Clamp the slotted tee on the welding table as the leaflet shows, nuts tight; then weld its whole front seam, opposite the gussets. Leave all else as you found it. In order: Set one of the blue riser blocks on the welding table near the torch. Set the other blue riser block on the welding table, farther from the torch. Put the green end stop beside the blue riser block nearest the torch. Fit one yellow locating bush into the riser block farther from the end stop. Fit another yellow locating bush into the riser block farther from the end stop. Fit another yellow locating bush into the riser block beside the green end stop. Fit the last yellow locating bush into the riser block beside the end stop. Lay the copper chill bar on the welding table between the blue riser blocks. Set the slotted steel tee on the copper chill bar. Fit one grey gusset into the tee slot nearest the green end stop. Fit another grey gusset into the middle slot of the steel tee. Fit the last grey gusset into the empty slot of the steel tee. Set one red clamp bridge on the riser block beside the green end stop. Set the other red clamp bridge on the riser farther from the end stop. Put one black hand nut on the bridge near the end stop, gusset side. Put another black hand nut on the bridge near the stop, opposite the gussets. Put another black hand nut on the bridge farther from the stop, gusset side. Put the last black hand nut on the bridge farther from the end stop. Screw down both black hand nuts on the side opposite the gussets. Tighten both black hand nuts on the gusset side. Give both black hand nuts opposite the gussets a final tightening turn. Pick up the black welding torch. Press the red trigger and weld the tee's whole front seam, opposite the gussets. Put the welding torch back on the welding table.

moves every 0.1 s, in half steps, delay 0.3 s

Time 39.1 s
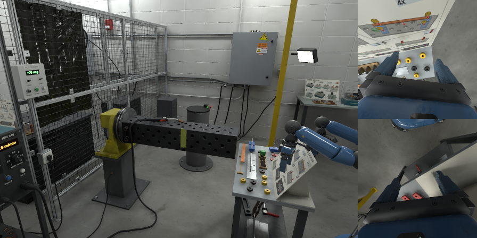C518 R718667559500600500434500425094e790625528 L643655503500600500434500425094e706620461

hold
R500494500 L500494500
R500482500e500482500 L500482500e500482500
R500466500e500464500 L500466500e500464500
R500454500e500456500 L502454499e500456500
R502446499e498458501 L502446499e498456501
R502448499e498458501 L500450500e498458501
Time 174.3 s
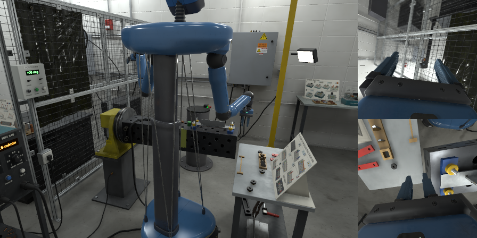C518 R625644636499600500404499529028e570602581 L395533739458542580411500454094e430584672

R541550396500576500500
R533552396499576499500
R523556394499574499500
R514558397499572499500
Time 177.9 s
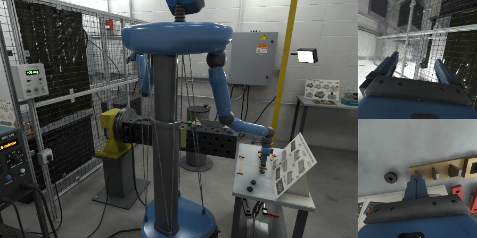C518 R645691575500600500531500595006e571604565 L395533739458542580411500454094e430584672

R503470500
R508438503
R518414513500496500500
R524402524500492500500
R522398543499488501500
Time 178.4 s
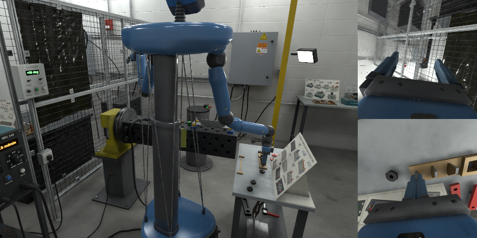C518 R646686575500600500531500595006e570604565 L395533739458542580411500454094e430584672

R513402560499482501500
R505410574501476501500
R493420585501474501500
R484430593500472500500
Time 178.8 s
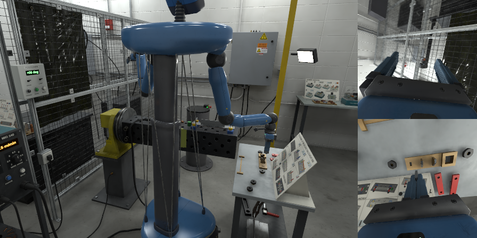C518 R650665582500600500524500597006e571604566 L394533739458542580411500454094e430584672

R476440599500468500500
R466450600501466501500
R460454603501466501500
R453462601501466501500
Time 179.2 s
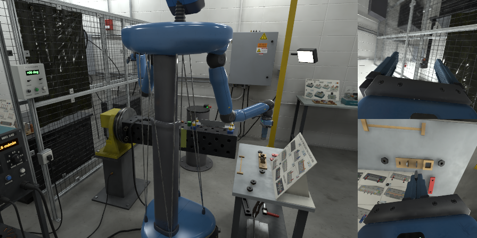C518 R648649601500600500504500600006e574603571 L395533739458542580411500454094e430584672

R449468600503466500500
R446472600503466497500
R442476601503466497500
R436480598504468499500
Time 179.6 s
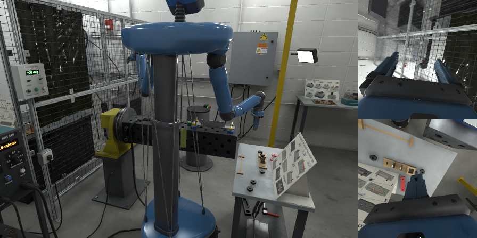C518 R639640623500600500478500598006e575601579 L395533739458542580411500454094e430584672

R431482592504468499500
R421486585503466497500
R415490579501466499500
R410492574503466500500
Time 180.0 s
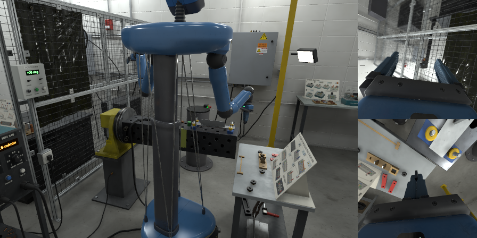C518 R627635643502600502457499590006e573600587 L395533739458542580411500454094e430584672

R407494568501468501500
R400498561499468501500
R396500554499468501500
R393504545499468501500
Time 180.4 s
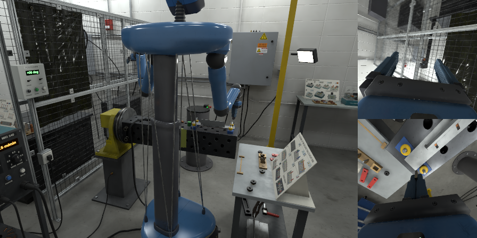C518 R606633662502600504433499574006e568599593 L395533739458542580411500454094e430584672

R391508537497468503500
R388512528497468503500
R388516520497470503500
R395526513497472503500
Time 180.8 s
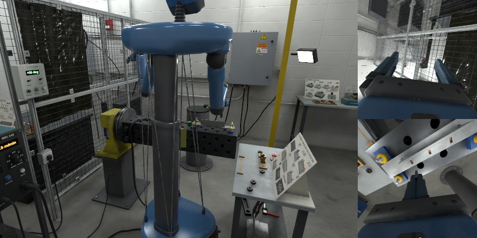C518 R586633673501600503419500558006e561598599 L395533739458542580411500454094e430584672

R409534507499476501500
R439540500500484500500
R472540497
R493526496501498501500
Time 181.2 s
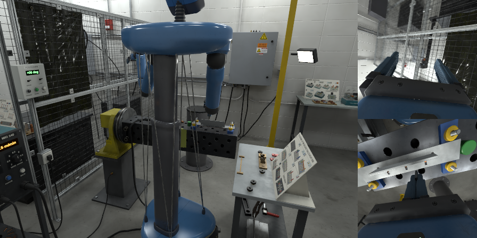C518 R559638678500600500407500536006e553598600 L394533739458542580411500454094e430584672

hold
R501500499
hold
hold
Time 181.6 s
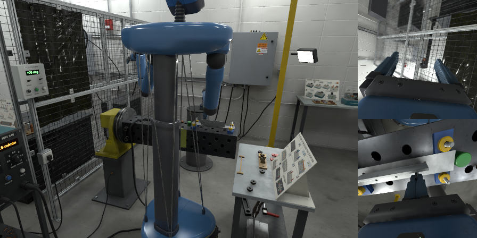C518 R553645677500600500405500531006e551599598 L395533739458542580411500454094e430584672

R497500497
R496504493499500499500
R497508494
R499508499
